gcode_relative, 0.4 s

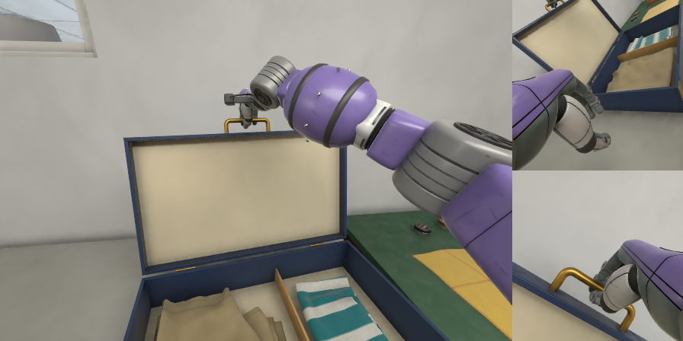R 785 -141 483, 58 0 -81, 81 0 58, 0, tips 15 43 122, 21 53 124, 4 52 123, -13 53 122. L 379 341 242, 15 -19 -97, -62 74 -24, 32, tips 14 -23 124, 21 -70 125, 4 -70 125, -13 -71 121. Base. Head -14 20. Camera 187 -23 564, 91 -23 -34, -24 -97 0

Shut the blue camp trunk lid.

T1 G91 G1 X-33.2 Y0.1 Z8.6 A-0.1 B-0.6 C-0.1 S0.0
T1 M100 (thumb) -0.1 1.6 0.7
T1 M100 (index) 0.8 -1.6 0.0
T1 M100 (middle) 0.0 -1.7 0.0
T1 M100 (ring) 1.0 -3.6 -1.8
T2 G91 G1 X0.0 Y0.0 Z0.0 A0.0 B0.0 C0.0 S32.0
